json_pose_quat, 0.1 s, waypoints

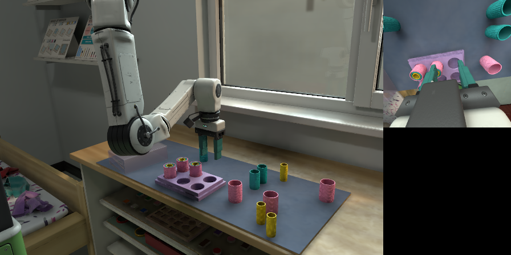R 619 -67 113, 0 0 -100, 0 -100 0, 52. Base. Camera -179 -735 549, 69 65 -31, 67 -74 -5
{"arm": {"position": [0.619, -0.067, 0.113], "rotation": [0.002, -1.000, 0.000, -0.001], "gripper": 0.052}, "base": [0.000, 0.000, 0.000]}

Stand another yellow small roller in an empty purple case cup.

{"arm": {"position": [0.672, -0.136, 0.113], "rotation": [0.002, -1.000, 0.002, 0.000], "gripper": 0.040}}
